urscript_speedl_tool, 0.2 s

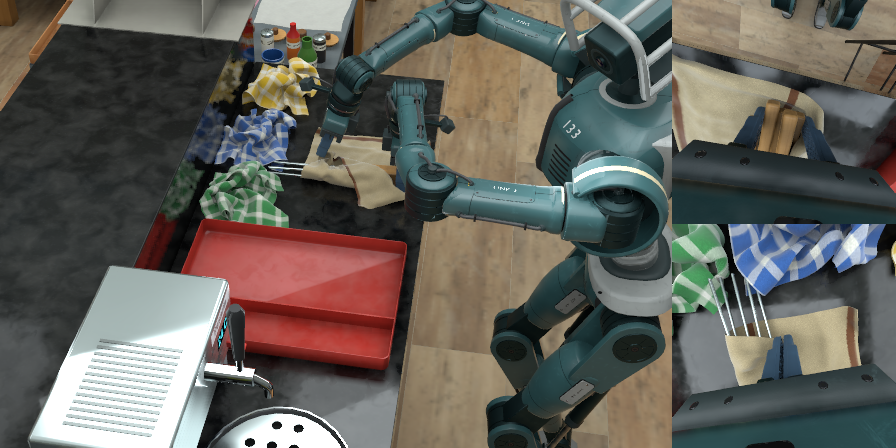R -14 1321 1699, -31 95 4, 15 0 99, 2. L 153 1333 1620, -1 100 -1, -16 -1 -99, 51. Base. Camera 1359, 1 67 74, 100 -1 0

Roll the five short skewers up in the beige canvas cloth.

speedl(in_tool([0.000, 0.000, 0.000, 0.00, 0.00, 0.00]), a=5) # right
rq_move(247) # right
speedl(in_tool([0.034, 0.000, -0.002, 0.00, 0.00, 0.00]), a=5) # left
rq_move(199) # left
set_base([0.000, 0.000, 0.00])
